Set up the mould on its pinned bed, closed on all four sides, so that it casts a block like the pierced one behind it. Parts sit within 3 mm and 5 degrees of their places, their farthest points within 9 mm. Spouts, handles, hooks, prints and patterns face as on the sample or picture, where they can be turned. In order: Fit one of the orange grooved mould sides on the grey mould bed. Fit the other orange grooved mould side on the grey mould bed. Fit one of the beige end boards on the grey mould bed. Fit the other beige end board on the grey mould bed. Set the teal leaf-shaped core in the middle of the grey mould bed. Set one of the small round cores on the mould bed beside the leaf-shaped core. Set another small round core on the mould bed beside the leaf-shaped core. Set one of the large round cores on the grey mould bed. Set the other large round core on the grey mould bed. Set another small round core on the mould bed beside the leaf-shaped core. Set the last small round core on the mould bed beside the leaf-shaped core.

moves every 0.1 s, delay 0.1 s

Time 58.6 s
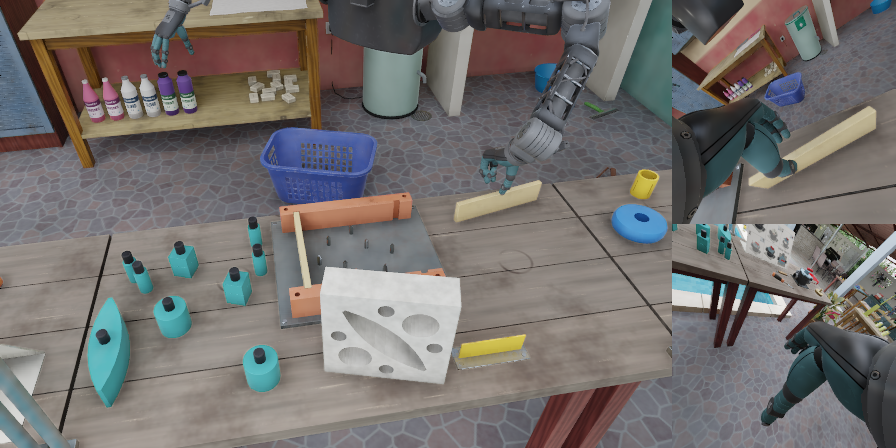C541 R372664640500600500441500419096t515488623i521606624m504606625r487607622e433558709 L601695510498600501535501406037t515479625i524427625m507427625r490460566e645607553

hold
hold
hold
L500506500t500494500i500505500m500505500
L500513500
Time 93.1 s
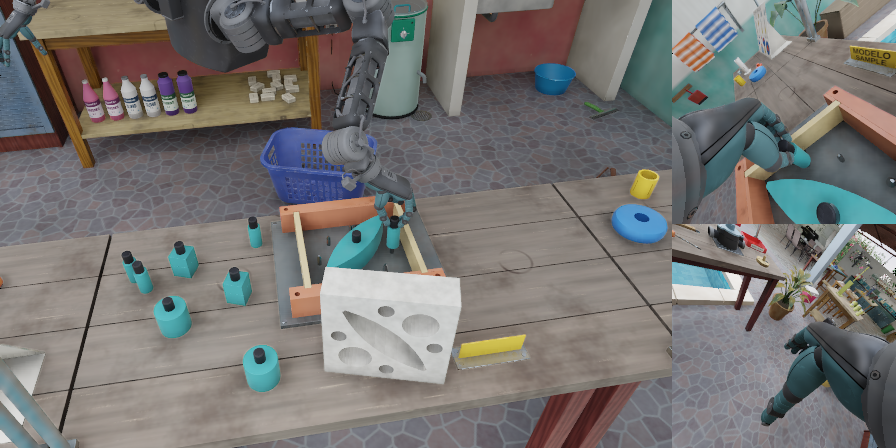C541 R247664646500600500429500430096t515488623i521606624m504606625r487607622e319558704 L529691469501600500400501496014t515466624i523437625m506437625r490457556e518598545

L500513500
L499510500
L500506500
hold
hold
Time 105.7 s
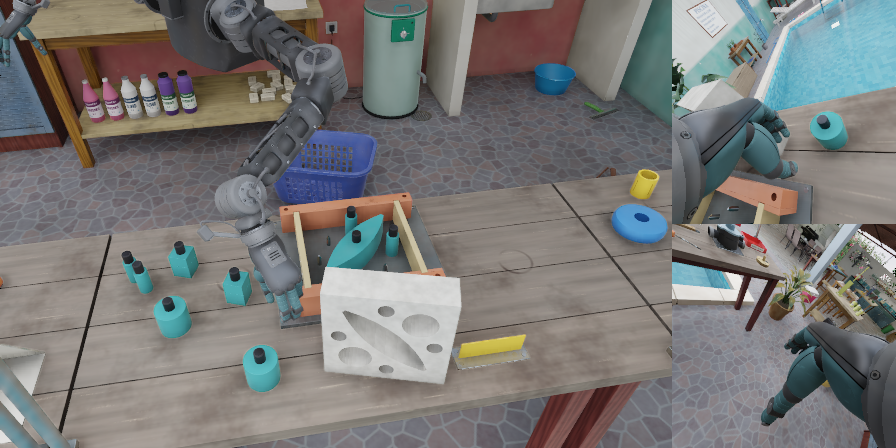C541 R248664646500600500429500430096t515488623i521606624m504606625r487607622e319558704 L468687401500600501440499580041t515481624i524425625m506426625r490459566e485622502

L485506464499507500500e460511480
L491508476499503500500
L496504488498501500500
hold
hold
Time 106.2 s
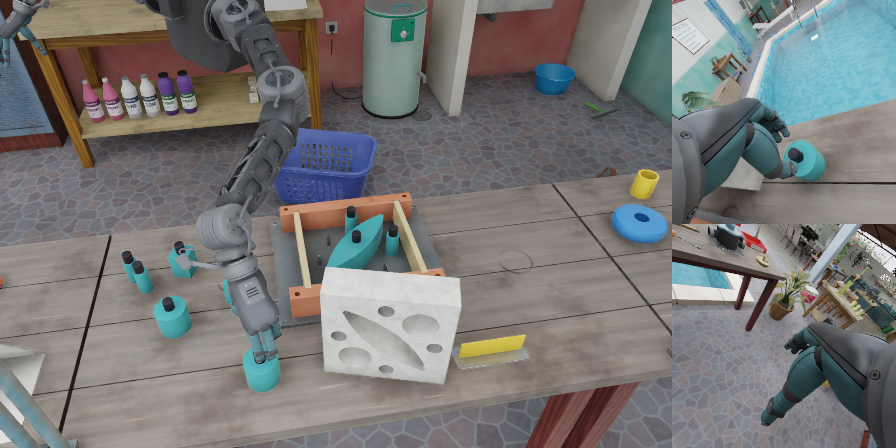C541 R247664646500600500429500430096t515488623i521606624m504606625r487607622e319558704 L462690387499600500448499585041t515481624i524425625m506426625r490459566e471626495

L501500500500500500500
hold
hold
L500508500t500495500i500504500m501505500
L501517499
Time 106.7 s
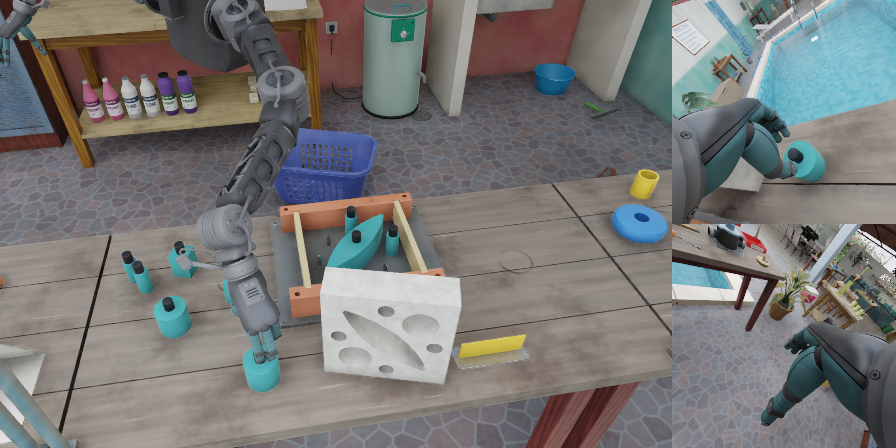C541 R247664646500600500429500430096t515488623i521606624m504606625r487607622e319558704 L462690387499600500448500585040t515481624i524425625m506426625r490459566e471626495

L500520499t500495500i500504500m500505500
L500518500t500496500i500504500m500503500
L500510500i500501500m500502499
Lt501492498i499503499m500504498r500500498
Lt500498499i500501500m500502499r500501500
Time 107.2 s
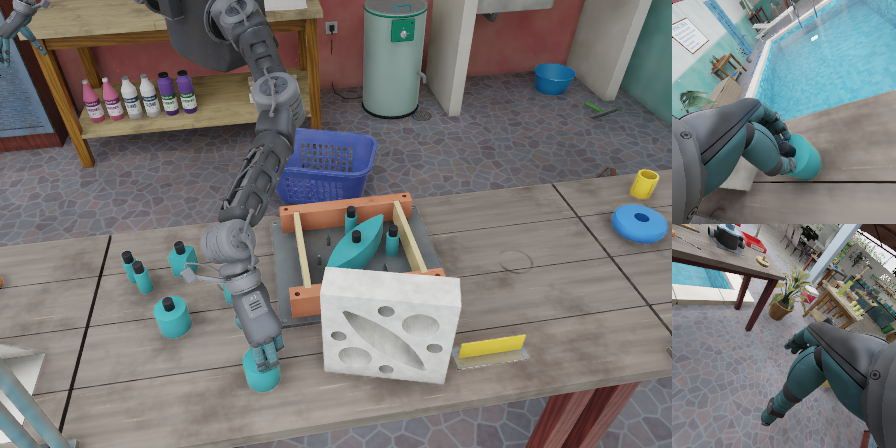C541 R247664646500600500429500430096t515488623i521606624m504606625r487607622e319558704 L462699387499600500448500585028t515474624i524431625m506432625r490459566e469629495

L500500500t500493498i500504499m500504499r500500499
Lt500501501i500499501m500499501r500500501
Lt500495499i500501500m500501500r500500499
Lt501489497i499504499m500504499r500500497
Lt502480494i499510498m499509497
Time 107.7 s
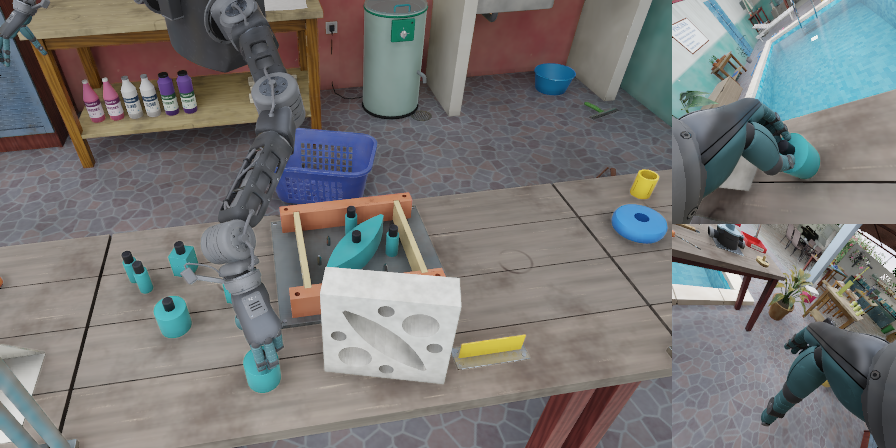C541 R247664646500600500429500430096t515488623i521606624m504606625r487607622e319558704 L462699387499600500448500585021t515469623i524432625m506434624r490460565e469629495

Li499509498m499509497r500500497
Li499508498m499509497r500500497
Lt501484495i499509498m500510497
Lt501484494r500499497
Lt501483494r500499497
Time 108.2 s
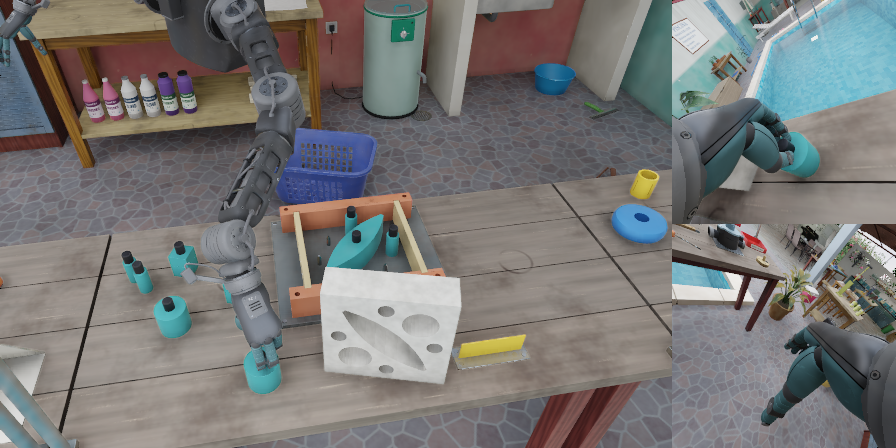C541 R247664646500600500429500430096t515488623i521606624m504606625r487607622e319558704 L462699387500600500448500585014t516465623i523436625m506437624r490460560e469629495

hold
hold
Lr500499498
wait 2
L500494500
L500487500
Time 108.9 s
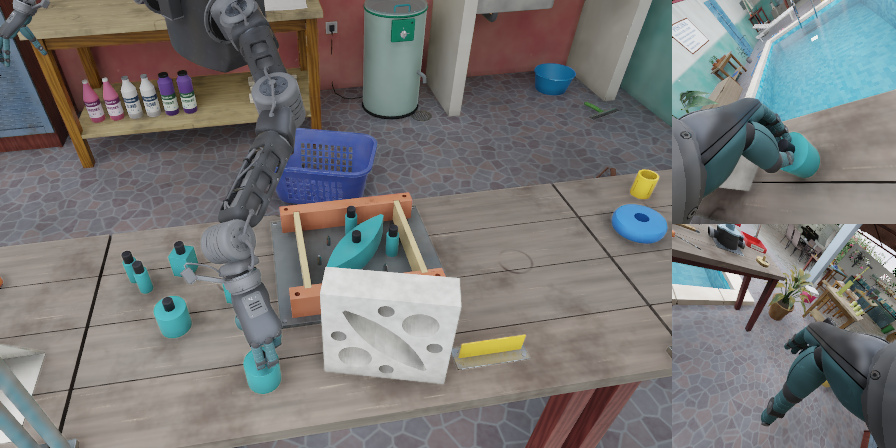C541 R247664646500600500429500430096t515488623i521606624m504606625r487607622e319558704 L462698387500600500448500585014t516465623i524436625m506437625r490458556e469629495

L500473499500499500500t501481493i499510497m500511496r500499500
L501460499500498500500
L504453506500496500500
L507456516500494500500
L513470531500493500500
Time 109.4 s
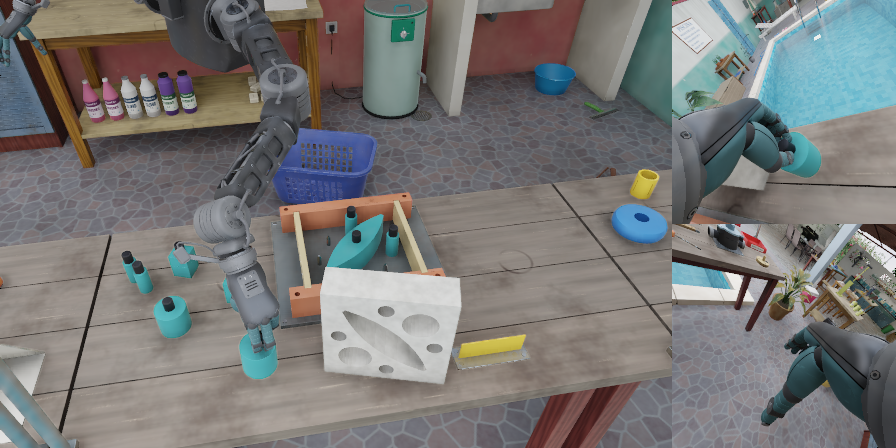C541 R247664646500600500429500430096t515488623i521606624m504606625r487607622e319558704 L463681389500600500444500583013t516465623i524436625m507437625r490457556e478622497

L518486543500492500500
L521495549501492500500
L522497549501493500500
L525498546501493500500
L530499544501492500500e532486534
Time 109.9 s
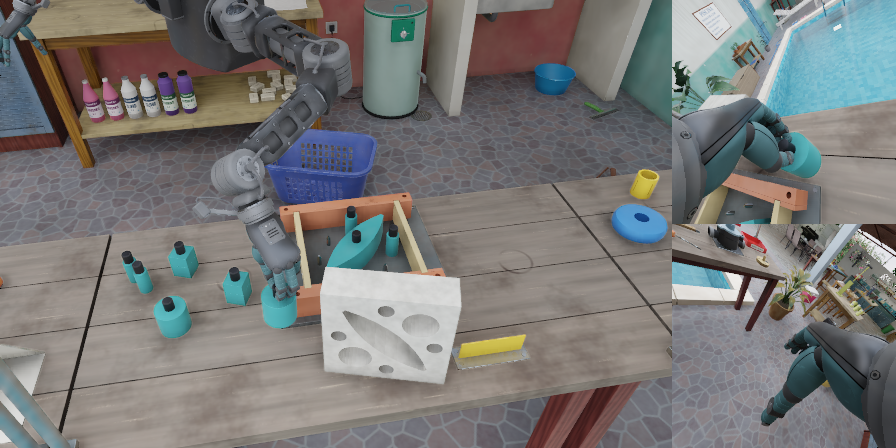C541 R247664646500600500429500430096t515488623i521606624m504606625r487607622e319558704 L473675413500600500433501574013t516465623i524436625m507437625r490457556e500613513

L535500540500492501500
L539500537500492501500
L542499534501493500500
L544498531501493500500
L545498529501492500500e515492530
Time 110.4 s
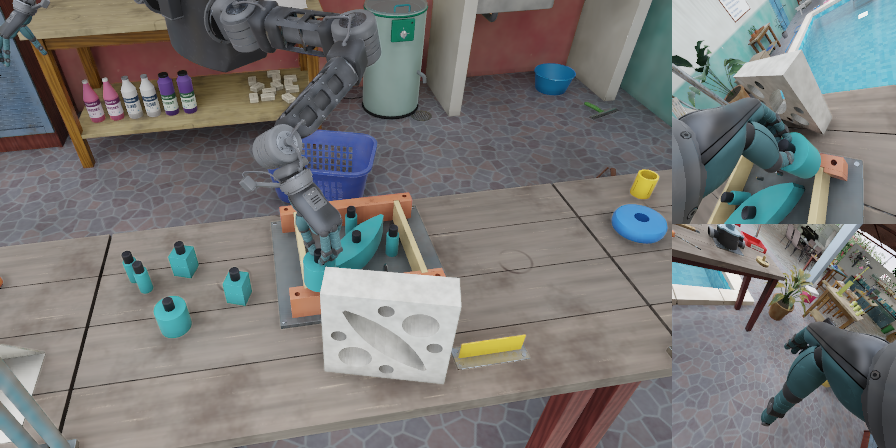C541 R247664646500600500429500430096t515488623i521606624m504606625r487607622e319558704 L494675433500600500423500564013t516465623i524436625m507437625r490457556e513606532

L545499529501492500500
L544499529500493500500
L544500528500493500500
L539509525500494500500
L532519520500495500500
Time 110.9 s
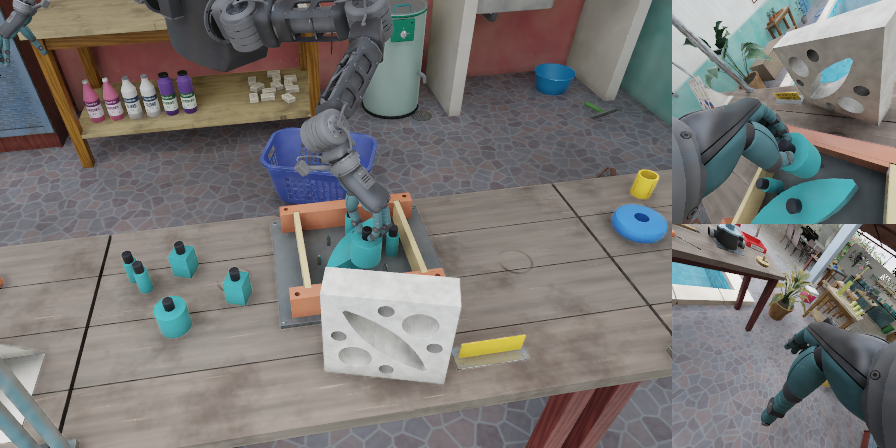C541 R247664646500600500429500430096t515488623i521606624m504606625r487607622e319558704 L518676449500600500415500553013t516465623i524436625m507437625r490457556e519602547

L518524512
L507522504500498499500e500506497
L501512500
L500503499500500500500
hold
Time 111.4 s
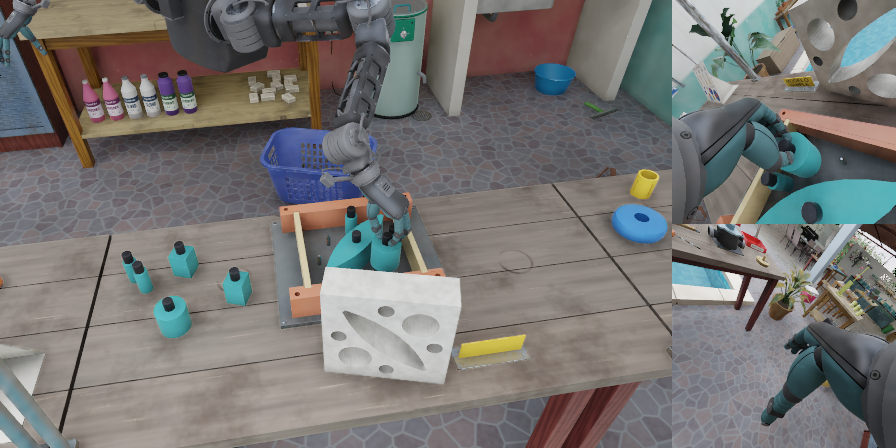C541 R247664646500600500429500430096t515488623i521606624m504606625r487607622e319558704 L524687453500600500413500549013t516465623i524436625m507437625r490457556e520603548

hold
hold
Li498510497m499512494
L500498499
L500497498
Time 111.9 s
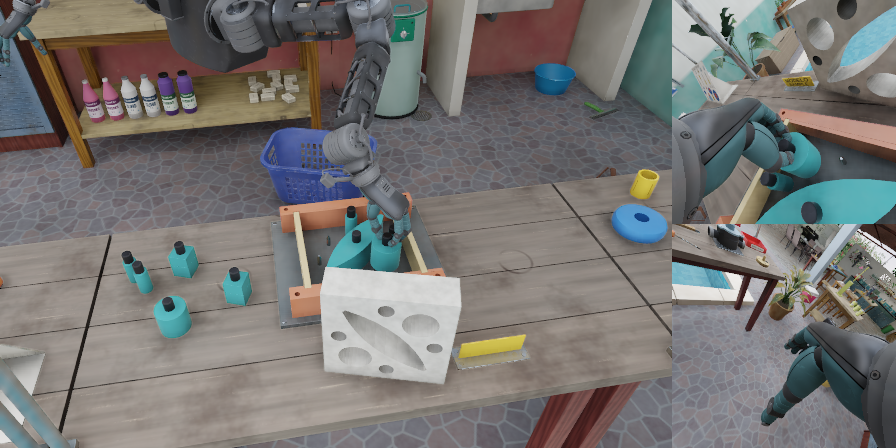C541 R247664646500600500429500430096t515488623i521606624m504606625r487607622e319558704 L524687453500600501413500549013t516465623i524436625m506438625r490457556e520603548

hold
hold
hold
L501502501
L502505502500500499500
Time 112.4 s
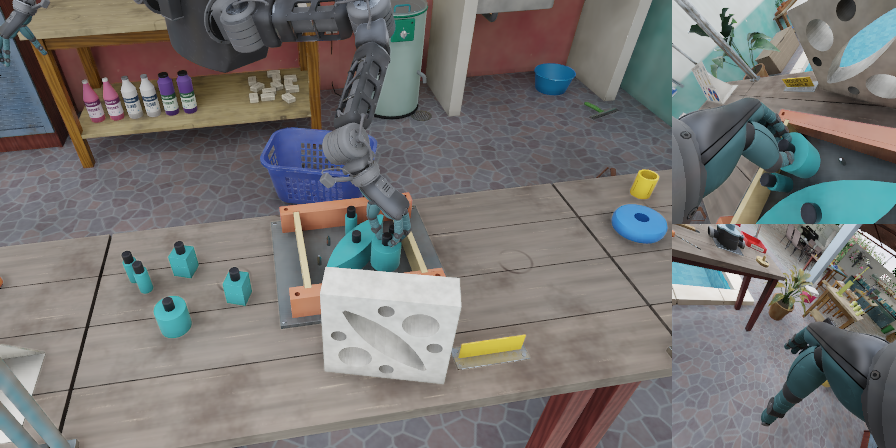C541 R247664646500600500429500430096t515488623i521606624m504606625r487607622e319558704 L524687453500600501413500549013t516465623i524436625m506438625r490457556e520603547

L501508501
L500511500500500499500
L500512499
L501512500
L501510500
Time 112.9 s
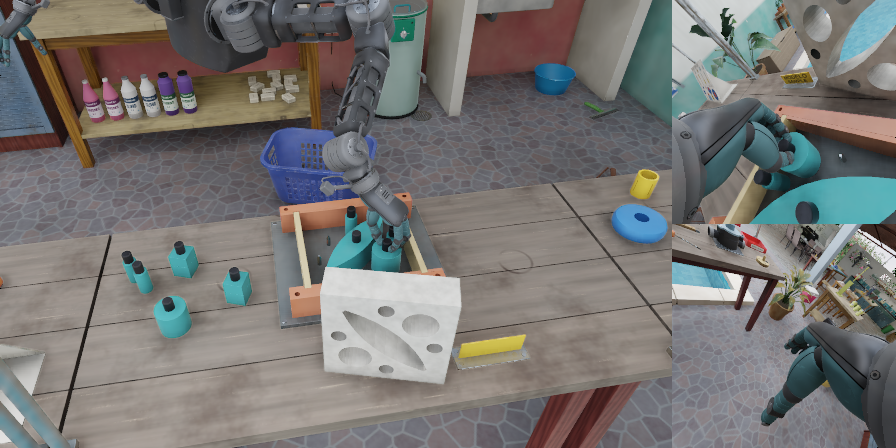C541 R247664646500600500429500430096t515488623i521606624m504606625r487607622e319558704 L525693453501600501413501549013t516465623i524436625m506438625r490457556e519604545

L500508500
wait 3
L500500500t500486496i499507498m500508497
Lt500495499i500502499m500503499
L500499500t500501500i500499500m500499500
Lt500503500i500497500m500497500
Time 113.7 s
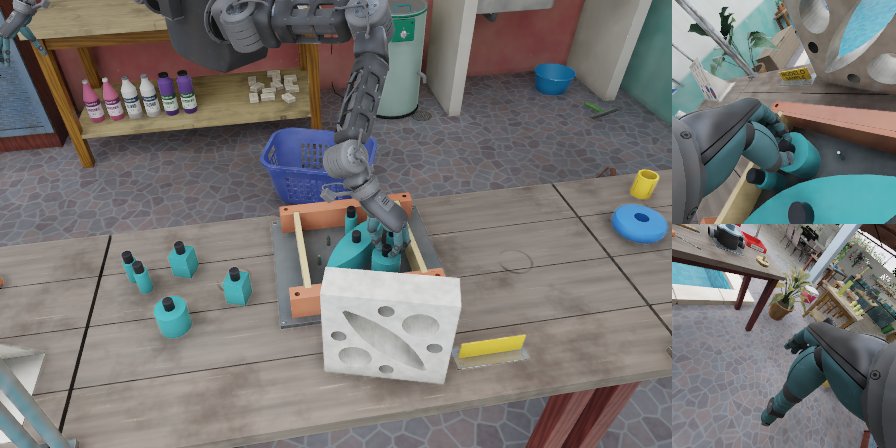C541 R247664646500600500429500430096t515488623i521606624m504606625r487607622e319558704 L525696453501600501413501549015t516467624i524435625m506437625r490457556e519605544

Lt500505500i500495500m500495500
Lt500514500i500488500m500488500r500502504
Lt500512500i500492500m500490500r500501505
Lr500501505
Lt499503500m500499500r500501506
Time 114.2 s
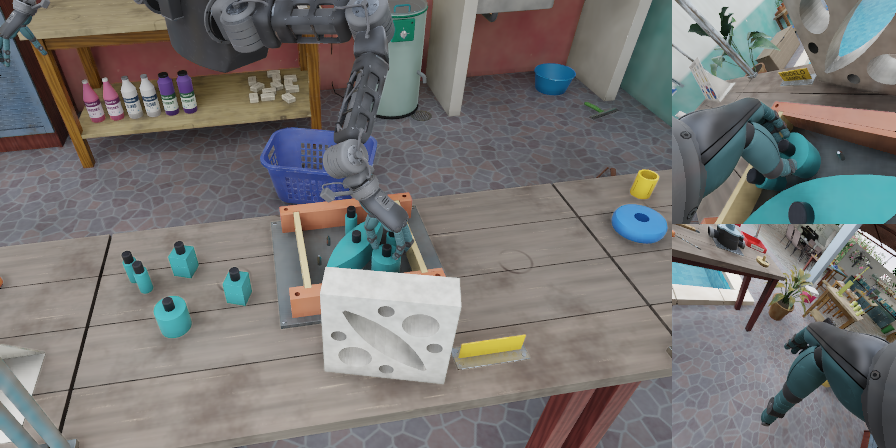C541 R247664646500600500429500430096t515488623i521606624m504606625r487607622e319558704 L525695453501600501413501549039t516480624i524425625m506425625r490458560e519605544

L500501501r500501505
Lr500501504
hold
hold
L499488499
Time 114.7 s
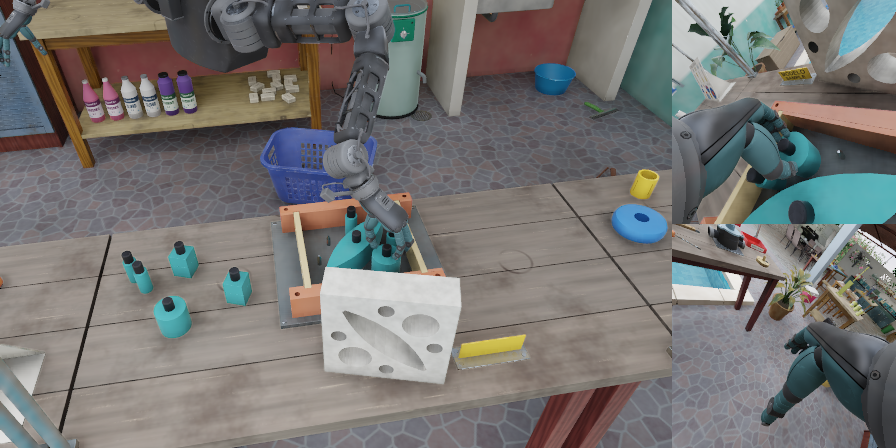C541 R247664646500600500429500430096t515488623i521606624m504606625r487607622e319558704 L525696453501600501413501549040t515481624i524425625m506426625r490460565e519605544

L496476498
L482474493499501500500
L466479488499502500500
L454489485500503500500e496506485
L450497484501504500500
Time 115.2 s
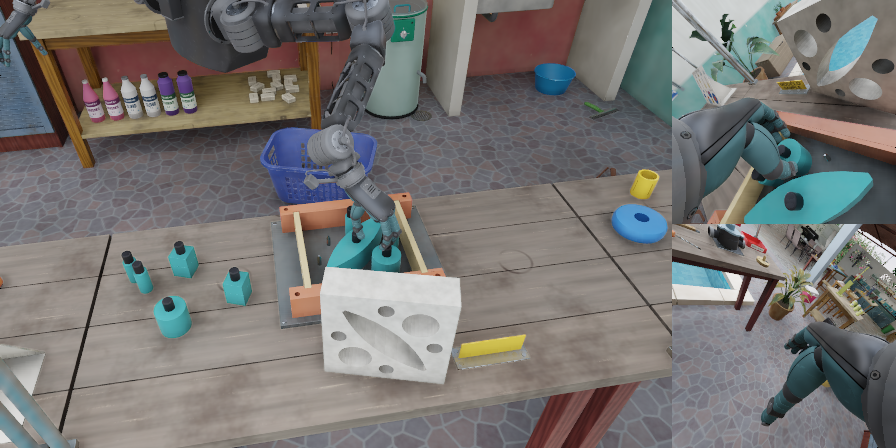C541 R247664646500600500429500430096t515488623i521606624m504606625r487607622e319558704 L512685449501600500414501551040t515481624i524425625m506426625r490460566e518604543

L449500483500505500500
L450501484500505500500
L450502484500505500500
L450502484500505500500
L449502483500505501500
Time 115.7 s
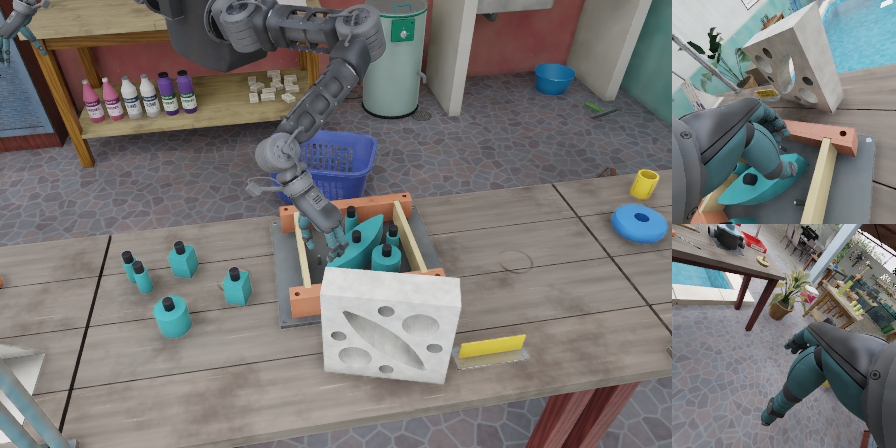C541 R247664646500600500429500430096t515488623i521606624m504606625r487607622e319558704 L484686441502600500420502559040t515481624i524425625m506426625r490460566e511608528

L450502484500505501500
L450502484500506500500
L450502484500506500500
L449502483500505500500
L449502484500505500500
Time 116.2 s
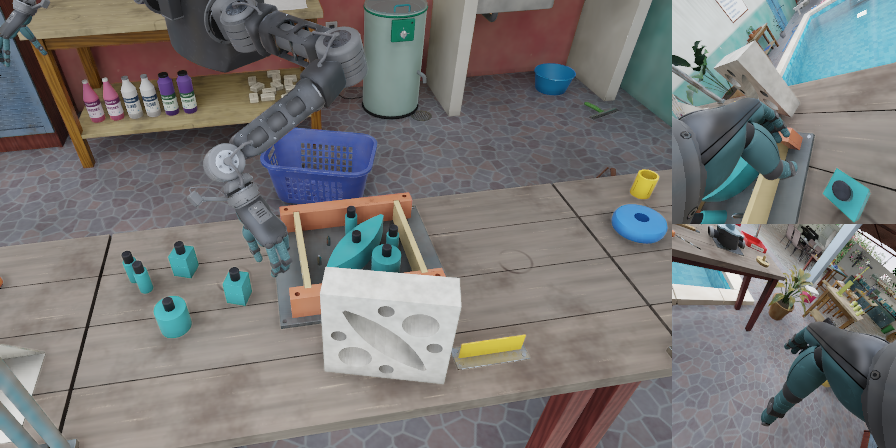C541 R247664646500600500429500430096t515488623i521606624m504606625r487607622e319558704 L460686433501600500425501567040t515481624i524425625m506426625r490460566e502613515

L450501484500505501500
L450501484500505501500
L450502483499505500500
L450502484499505500500e463509477
L450502484500505500500e462507480
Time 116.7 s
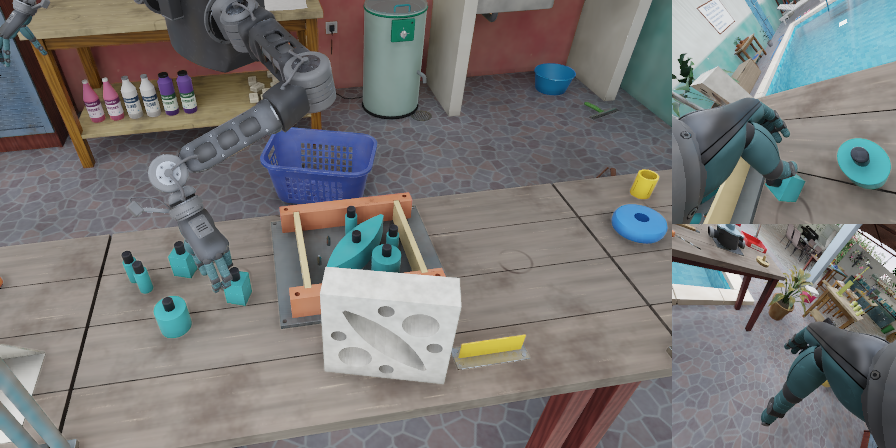C541 R247664646500600500429500430096t515488623i521606624m504606625r487607622e319558704 L430688424501600500432501574040t515481624i524425625m506426625r490460566e481622499

L453503485500504500500e461507482
L464507489
L475508492
L488506496
hold
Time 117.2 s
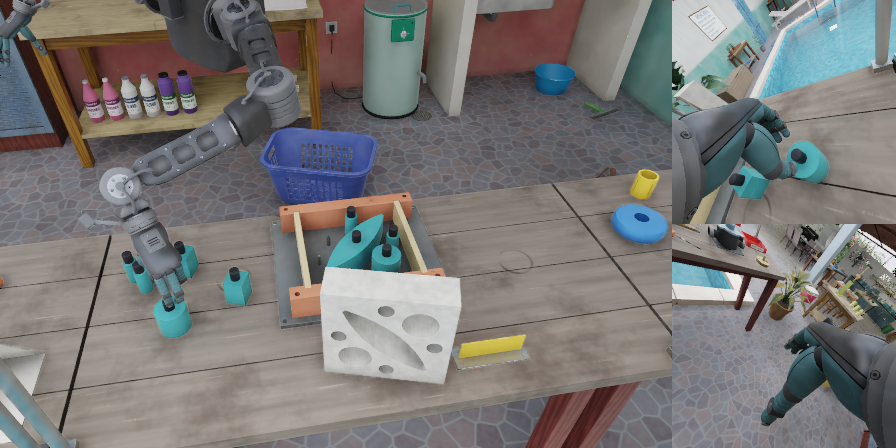C541 R247664646500600500429500430096t515488623i521606624m504606625r487607622e319558704 L412690418501600500435500576040t515481624i524425625m506426625r490460566e466625493

hold
hold
L500509500500501501500t500496500i500504500m500505500
L500517500
L500519500i500504500
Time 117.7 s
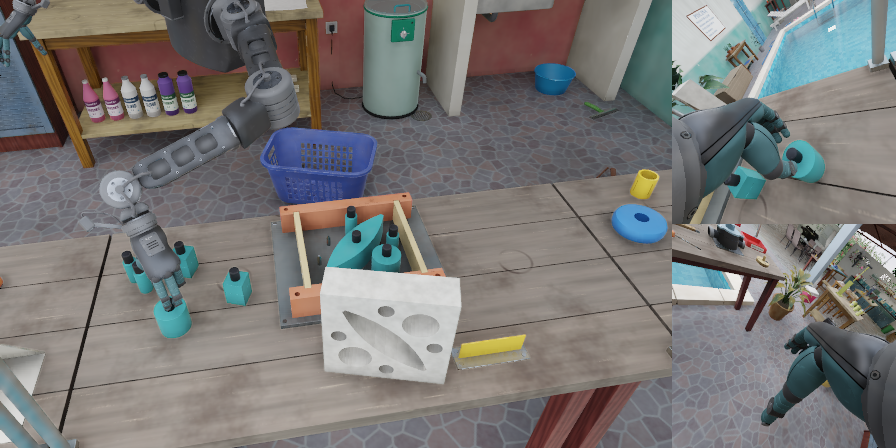C541 R247664646500600500429500430096t515488623i521606624m504606625r487607622e319558704 L412694418500600500436500577034t515478624i524428625m506429625r490460566e466626493

L500517500t500497500i500504500m500503500
L500510500t500497500
L500504500t500501500i500499500m501500500
Lt501495499i499502500m500503499
Lt500498500i500501500m500501500
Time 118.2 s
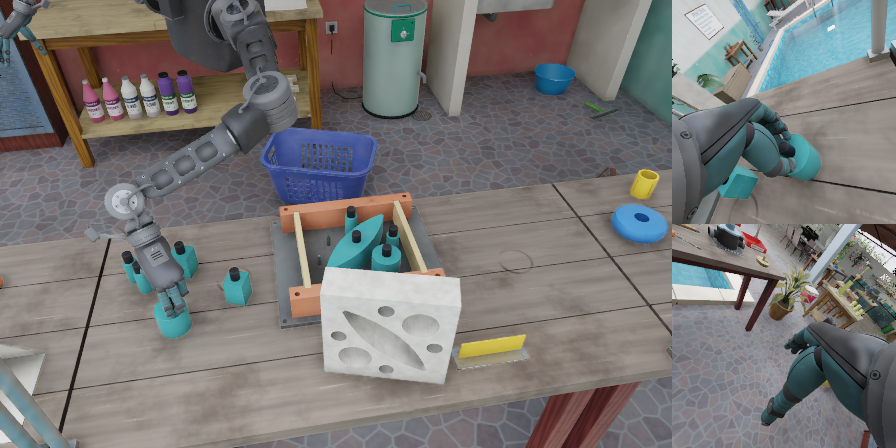C541 R248664646500600500429500430096t515488623i521606624m504606625r487607622e319558704 L412699418500600500436500577030t515476624i524431625m506432625r490460566e465628493

Lt500494499i500503499m500503499r500500499
Lt500493501i500508500m500504501r500500501
Lt500492501i500509501
Lt500504501i500505501m500504501
Li500499500m500505500
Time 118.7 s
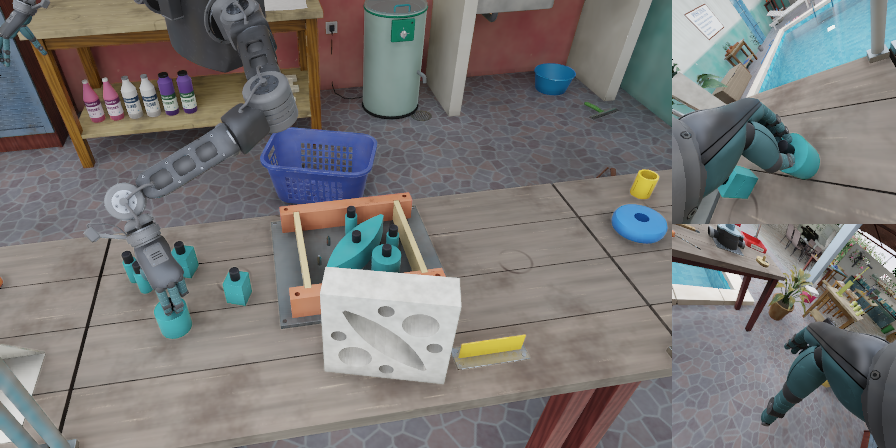C541 R247664646500600500429500430096t515488623i521606624m504606625r487607622e319558704 L412698418500600500436500577017t515469625i524438626m506437626r490460566e465628493

Lt501493498i499504499m500503499r500500499
Lt501481495i499508497m500506497r500500497
Lt502473492i498512496m499509495
Lt501483495i499508497m499507497r500500497
Lr500500497
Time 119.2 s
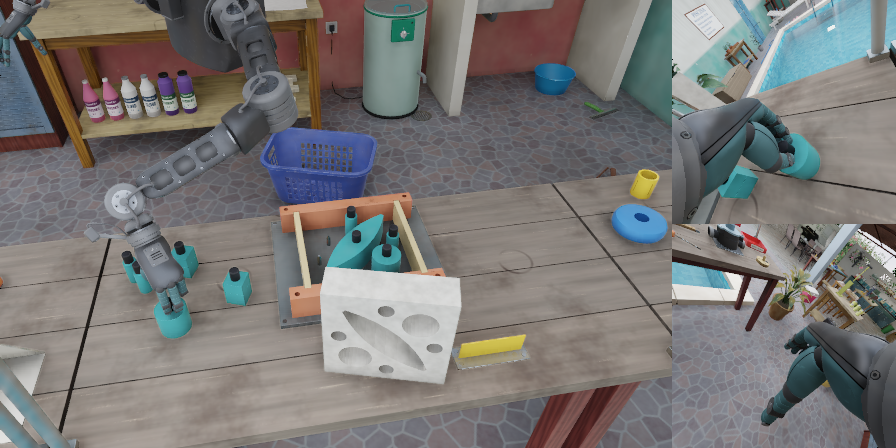C541 R247664646500600500429500430096t515488623i521606624m504606625r487607622e319558704 L412699418500600500436500577013t515468624i524440625m506439625r490459563e465628493

Lt502485495
Lr500500497
hold
L501499500r500499497
L501494500
L502487501500499501500
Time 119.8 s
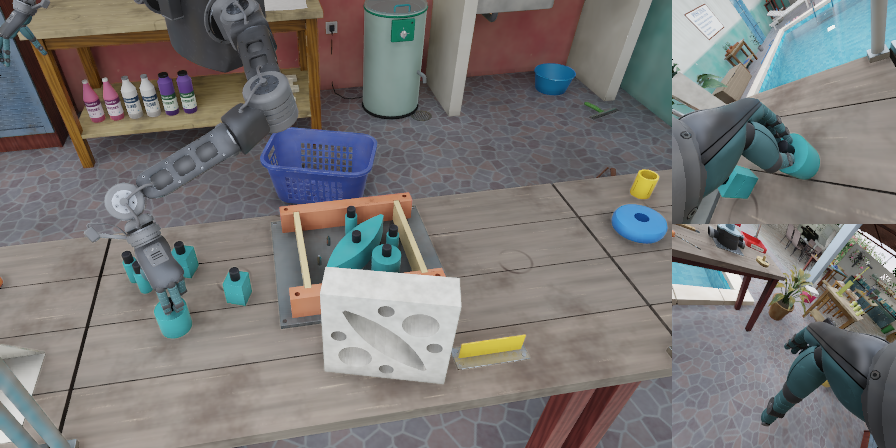C541 R247664646500600500429500430096t515488623i521606624m504606625r487607622e319558704 L412699418500600500436500577013t515468624i524439625m505439625r490459559e465627493

L506476503500498501500t502483494i498510496m500508496r500499498
L512466508500497500500t502481493i498511496
L521463515500495500500t502479492i498512496m500510495r500499498
L528464520500492500500r500499499
L533466523501490500500
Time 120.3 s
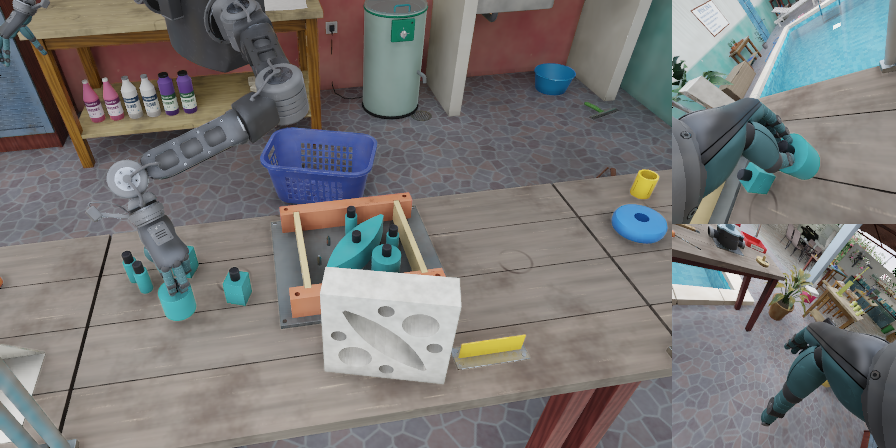C541 R247664646500600500429500430096t515488623i521606624m504606625r487607622e319558704 L419684424499600500431500572013t515468624i524440625m506439625r490457556e476622497

L534469525501490500500
L537478527500490500500
L540487529500489500500
L542494530501489500500
L542498530501490500500
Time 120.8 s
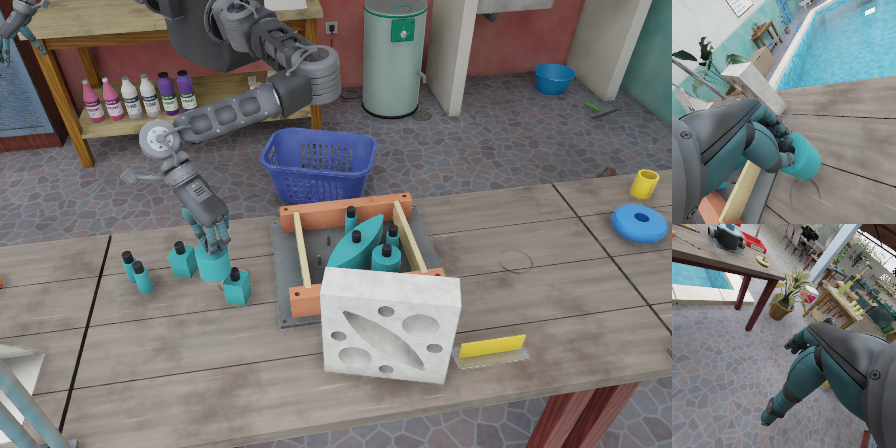C541 R247664646500600500429500430096t515488623i521606624m504606625r487607622e319558704 L440673438499600500418500558013t515467624i524440625m506439625r490457556e494616508

L542500531501490499500
L542501531501490499500e528492530
L542501530500490500500e527495532
L541501530500490500500e526493535
L541502531501490500500
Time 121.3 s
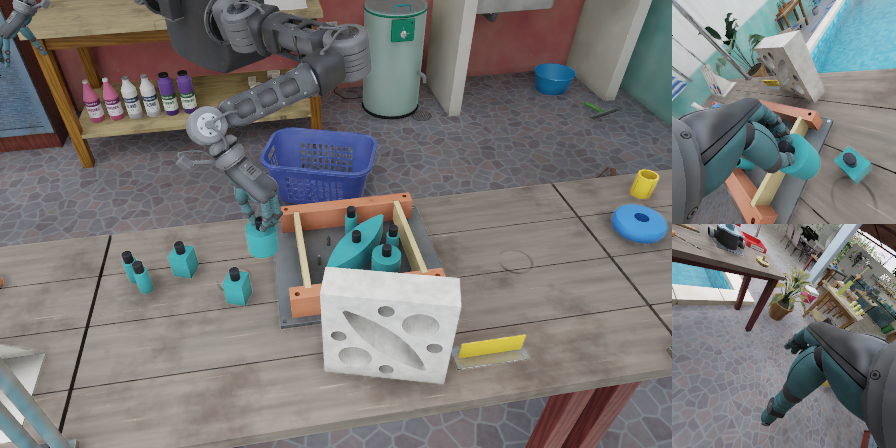C541 R247664646500600500429500430096t515488623i521606624m504606625r487607622e319558704 L463673455500600500409500541013t515467624i524440625m506439625r490457556e510611525

L542503531501490500500
L542502530500489500500
L541505529500490500500
L536514527501491500500t503479493i497513495m500509496e512494533
L530522523501493499500e508497524
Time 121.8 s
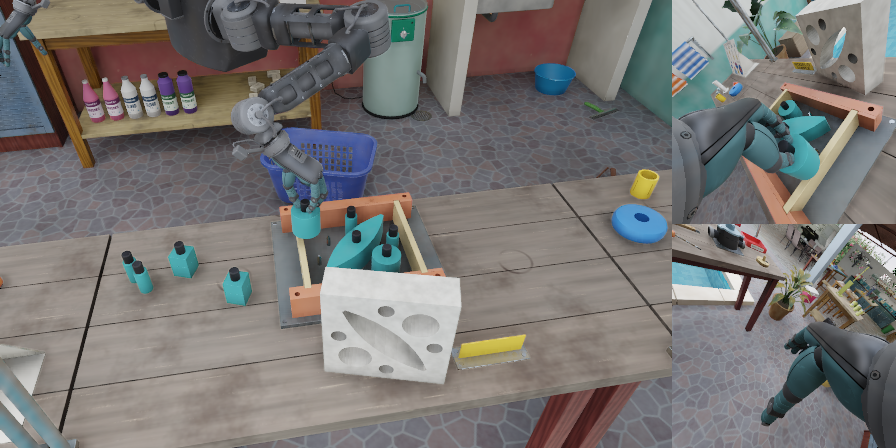C541 R247664646500600500429500430096t515488623i521606624m504606625r487607622e319558704 L485677471499600500403499523013t515467624i524440625m506439625r490457556e519606544

L520524514
L510520506500499500500
L503512501
L501503500
hold
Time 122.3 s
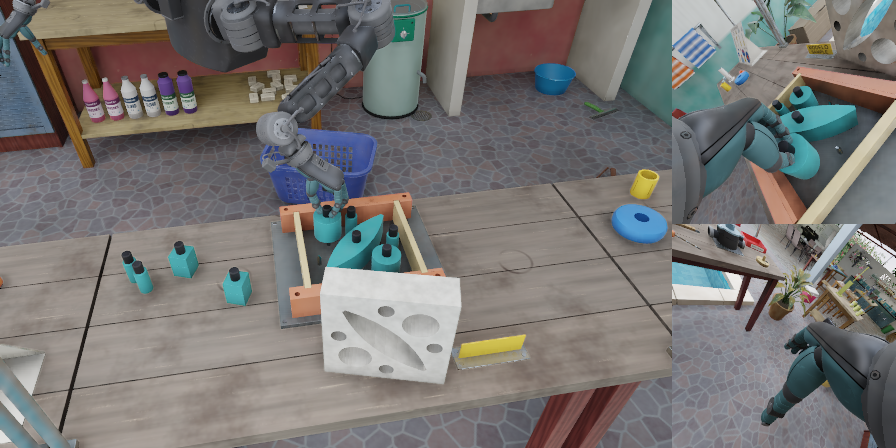C541 R247664646500600500429500430096t515488623i521606624m504606625r487607622e319558704 L492687477499600501402499518013t515468624i524440625m506439625r490457556e520606547

hold
hold
hold
L500498499
hold
